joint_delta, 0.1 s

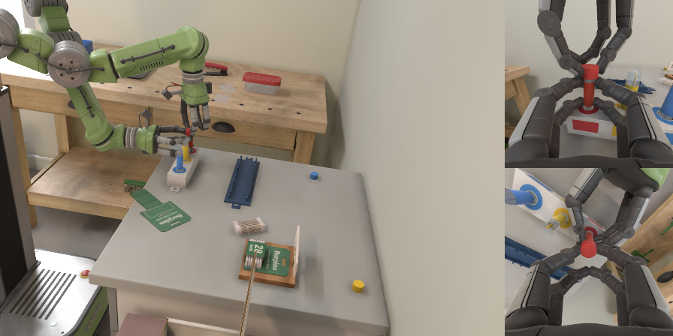R joints -25 23 31 55 136 127 34, 578 41 112, 9 7 -99, -59 81 0, 17, tips 18 -16 146, 18 17 146, -18 6 142, -18 -5 142. L joints -42 -21 57 23 48 68 20, 560 31 68, 99 16 1, 16 -99 0, 11, tips 18 14 145, 18 -13 146, -18 -13 146, -18 13 146. Torso joints 844. Base. Camera 831 -1124 679, -5 87 -50, 99 13 11

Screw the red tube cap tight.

R493508474527461510747485t500519491i500471486m500486492r500515492 L500499501500501499500489t500482491i500526487m500528485r500472485 B500500500
